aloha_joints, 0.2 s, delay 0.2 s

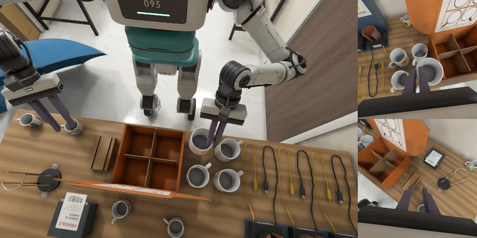R joints 86 74 -78 122 -98 70 23, 483 -268 1000, 45 22 -87, 45 -89 0, 35. L joints 45 52 -39 129 -129 97 49, 478 234 954, 49 -4 -87, -10 -100 0, 9. Torso joints 362. Base. Camera 629 123 1559, -35 -2 -94, -11 99 2
[0.777, 0.899, -0.675, 2.246, -2.251, 1.699, 0.851, 0.07, 1.499, 1.292, -1.358, 2.130, -1.708, 1.217, 0.398, 0.27, 0.362, 0.000, 0.000, 0.000]

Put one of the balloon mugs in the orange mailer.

[1.037, 0.697, -0.900, 2.170, -2.255, 1.801, 1.020, 0.00, 1.493, 1.294, -1.362, 2.131, -1.713, 1.209, 0.398, 0.27, 0.365, 0.000, 0.000, 0.000]
